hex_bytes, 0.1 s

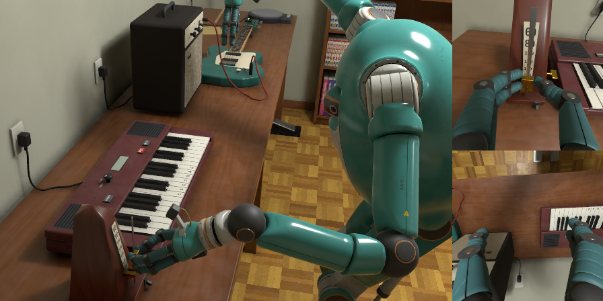R 38 441 1596, 0 100 0, -17 0 -99, 126, tips 0 -75 146, 12 74 147, -12 74 147. L -143 684 838, -88 46 13, 14 -1 99, 16, tips 0 17 146, 12 -16 147, -12 -16 147. Camera 795, 2 47 88, 100 -4 0

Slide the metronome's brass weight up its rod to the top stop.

80080080080080080000080080080080080080080080080082F8027E6800800800FCB800800800800800800800800800
